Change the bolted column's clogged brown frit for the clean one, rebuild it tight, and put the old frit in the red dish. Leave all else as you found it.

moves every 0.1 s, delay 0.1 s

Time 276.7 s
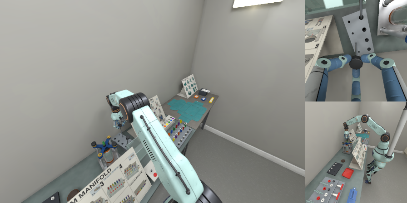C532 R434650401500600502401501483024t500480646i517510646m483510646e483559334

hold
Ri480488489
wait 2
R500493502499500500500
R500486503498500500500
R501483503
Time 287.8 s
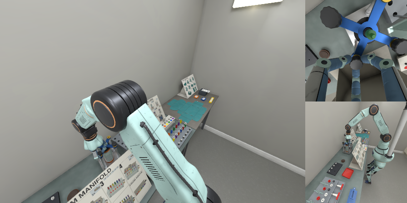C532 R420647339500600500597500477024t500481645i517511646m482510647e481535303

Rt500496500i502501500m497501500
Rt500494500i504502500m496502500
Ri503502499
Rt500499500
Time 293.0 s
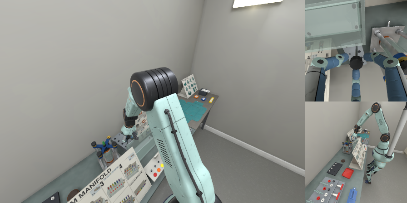C532 R456652373479597515404482480038t500473646i524513646m476513647e502529313

Rm505498500
Rt500505500i496498500m504498500
Rt500504500i496498500m504498500
Rt500504500m501500500
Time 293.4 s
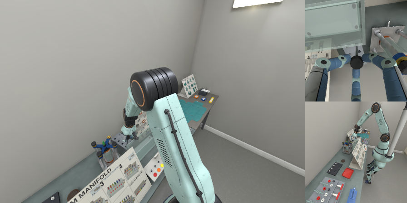C532 R456652373479597515404482480028t500479646i520511646m481511647e502529313

Rt500502499i497498499m504498498
Rt500509496i489494494m512493494
Rt500512494i484491491m517490491
Ri485492492m516491492
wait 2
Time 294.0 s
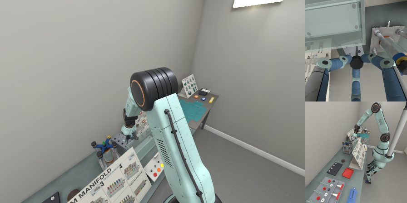C532 R456652373479597515404482480024t500481646i518510646m483510646e502529313

R502490498
R504480497
R506475496
R505474497i484492492m516491492
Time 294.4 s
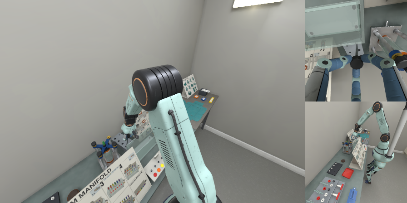C532 R457646372479597515404482479024t500481646i518510646m483510646e504527310

R498474501498500498500t500513494i482491491m518490490
R490476506496499495500t500515493i480489489m520488488
R485478510495499493500t500516492m521488487
R484479511495500493500m521488488
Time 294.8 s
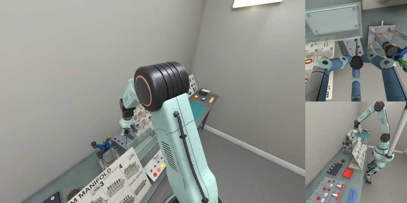C532 R455635373484598511403486479023t500481646i518510646m483510646e506524307

R484479511495500493500
R484479511495500493500
R486481510495500492500
R488482509495500493500
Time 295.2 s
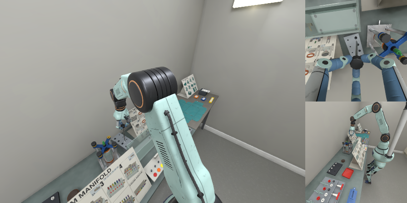C532 R449626377495600503402496480023t500482646i518510646m483510646e500528311

R491477505
R495471501
R497472499500499500500
R496476499500498500500
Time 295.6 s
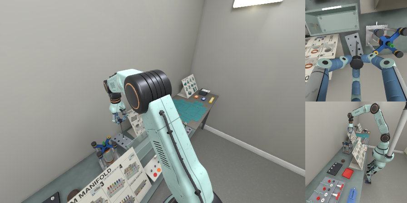C532 R446615379500600500402500480023t500482646i518510646m483510646e498531313

R494481499500492500500
R494485499500485500500
R494487499500482500500
R493487498500482500500
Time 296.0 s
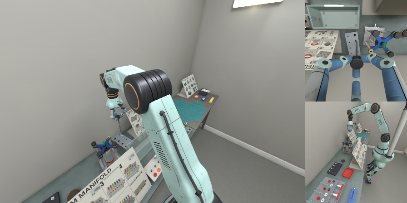C532 R444607378500600500406500465023t500482646i518510646m483510646e498530312

R493487498500482500500
R493488498500482500500
R492488498500482500500
R491488498500482500500
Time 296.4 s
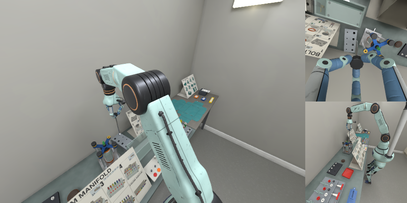C532 R440602377500600500419500441023t500482646i518510646m483510646e496530312

R491488498500482500500i479490488
R491489497500482500500
R491489498500483500500
R491489498500482500500
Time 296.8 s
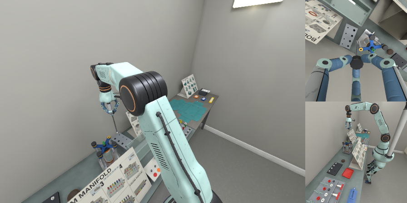C532 R437597376500600500439500421023t500482646i518510646m483510646e495531312

R490490498500482500500
R489491497500483500500
R489491496500483500500
R488492497500482500500
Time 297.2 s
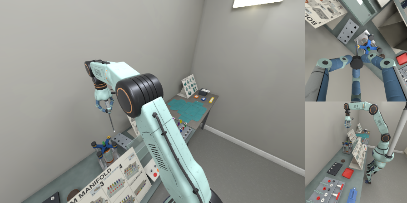C532 R432592375500600500462500408023t500482646i518510646m483510646e492533312

R487494497500482500500
R486495497500482501500
R486496496500482501500
R487498496500483500500
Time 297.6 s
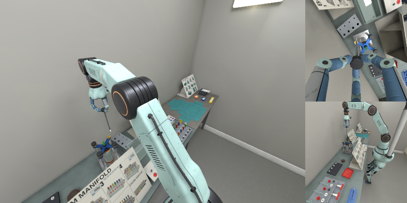C532 R426590374500600500489500401023t500482646i518510646m483510646e489536313

R488503497500483500500
R489507497500482500500
R494510498500482500500
R498512499500483500500
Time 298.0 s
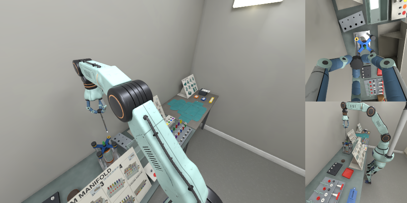C532 R421591372500600500516500401023t500482646i518510646m483510646e485538314

R500508500500490500500
R500502500
hold
hold
R500506500
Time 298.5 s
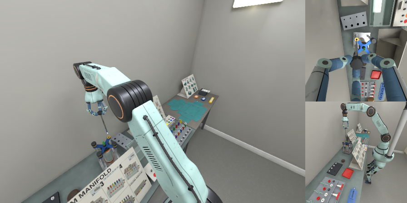C532 R421594372500600500528500404023t500482646i518510646m483510646e485538314

R501512499500500501500
R501514499
R501512499
R500511500
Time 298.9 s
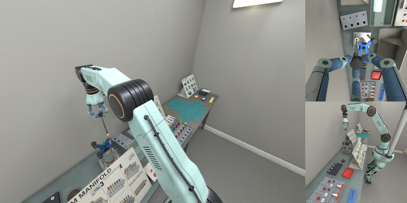C532 R421598372499600500528500404023t500482646i518510646m483510646e486538313

R500509500
R500508500
R500507500
hold
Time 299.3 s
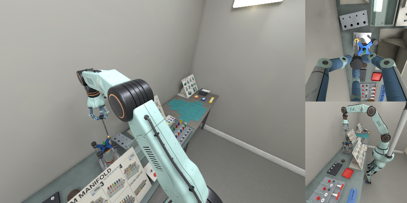C532 R421603372499600500528500404023t500482646i518510646m483510646e486537313

R499501501
hold
R499500501
R499502500
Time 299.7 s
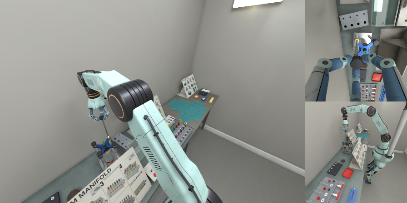C532 R421604372499600500528500404023t500482646i518510646m483510646e485538313

R500505500
hold
hold
hold
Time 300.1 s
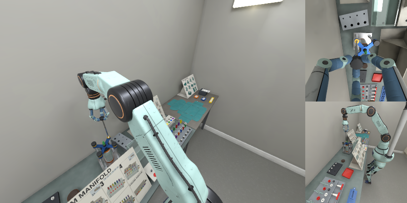C532 R421605372499600500528500404023t500482646i518510646m483510646e485538314

R499505500
R499511500
R499515500
R500519501
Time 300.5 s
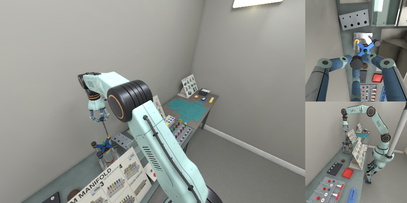C532 R421608372499600500528500404023t500482646i518510646m483510646e485538314

R500528501
R499536500
R499540500
R500541500
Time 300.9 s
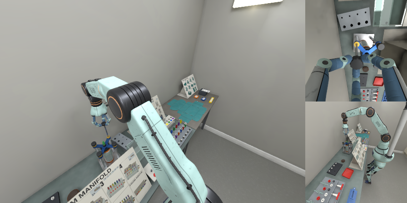C532 R420620373499600500528500404023t500482646i518510646m483510646e483540315

R501542500
R501540500500500500500
R500532500
R500524500
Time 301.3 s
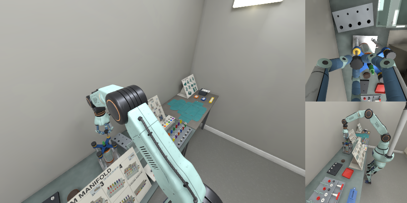C532 R420638373500600500528500404023t500482646i518510646m483510646e480545318

R500517499
R500510500
R500505500
R500501500t500514493i479488488m521488488
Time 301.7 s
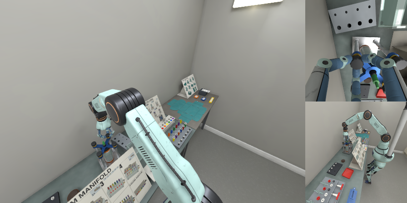C532 R420646373500600500528500404023t500482645i518511646m483510646e479548319

hold
hold
R500501500500521499500i481489489m519489489
R500501500500543499500t500513494i482490490m518490490
R500501500500551500500t500512495i482490491m517490491
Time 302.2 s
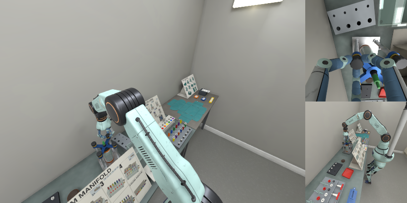C532 R420646373500600500516500401023t500482645i518510646m483510646e479548319

R500501500500552500500i483491491
R499501500500552500500t500511495m516490492
R499501500500552500500
R499501500500552500500i482493492m515491492
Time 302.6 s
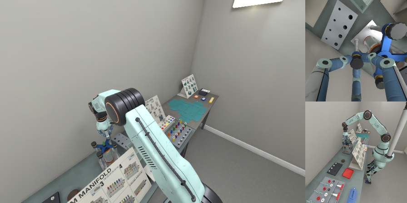C532 R420646373500600500442500418023t500481646i519509646m484510646e479548319

R499501500500551500500
R499501500500552500500
R499501500500553501500m514491493
R499501500500553501500
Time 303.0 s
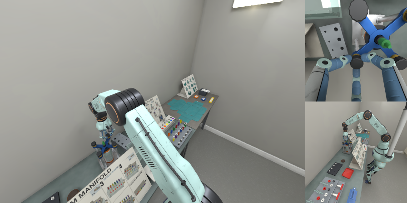C532 R420646373500600500402501483023t500481646i519509646m484510646e478548319

R498501500499552500500i482494492
R498501501499552500500
R498501501500552500500
R498501501500552500500
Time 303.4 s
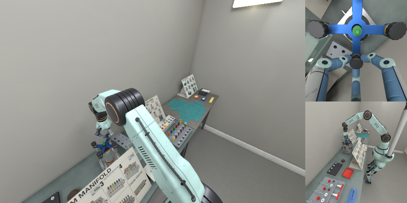C532 R420646373500600500418500558023t500480646i518509646m483509646e478548320

R498501501500552500500
R499501501501552500500
R499501501501552500500
R499501501500552501500
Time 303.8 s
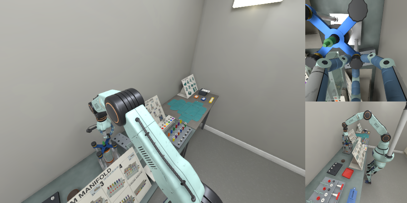C532 R420646373501600500483500598023t500480646i518509646m483509646e478548320

R499501502500552501500
R499501502500552500500
R499501502500552500500
R499501502500552500500
